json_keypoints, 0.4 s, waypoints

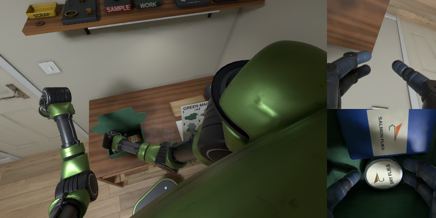R 538 -18 821, 1 11 -99, -93 38 3, 62, tips 0 -40 145, 12 39 146, -12 39 147. L 706 82 1130, 39 -10 -92, 24 97 0, 30, tips 0 24 145, 12 -23 146, -12 -23 146. Base. Head -41 57. Camera 87 -46 1772, 40 -36 -84, -66 -75 0
{"right": {"points": [537.3, -31.5, 939.9, 576.6, -33.9, 819.3, 500.4, -2.9, 821.9], "thumb": [0.0, -40.3, 145.0], "index": [11.5, 39.0, 146.5], "middle": [-11.5, 39.2, 146.7]}, "left": {"points": [659.1, 93.6, 1239.9, 711.9, 106.0, 1130.0, 700.2, 57.6, 1130.1], "thumb": [0.0, 24.0, 144.9], "index": [11.5, -22.8, 146.4], "middle": [-11.5, -22.9, 146.3]}, "base": [0.0, 0.0, 0.000], "head": [-0.721, 1.001]}

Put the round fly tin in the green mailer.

{"right": {"points": [537.7, -31.6, 953.9, 579.8, -35.2, 833.1, 497.2, -1.6, 836.2], "thumb": [0.0, -46.2, 145.7], "index": [11.5, 39.8, 146.5], "middle": [-11.5, 40.1, 146.7]}, "left": {"points": [656.8, 100.4, 1231.0, 706.1, 110.2, 1118.4, 691.8, 55.3, 1121.7], "thumb": [0.0, 29.0, 144.9], "index": [11.5, -27.8, 146.4], "middle": [-11.5, -27.9, 146.3]}, "base": [0.3, 0.1, 0.000], "head": [-0.717, 1.001]}
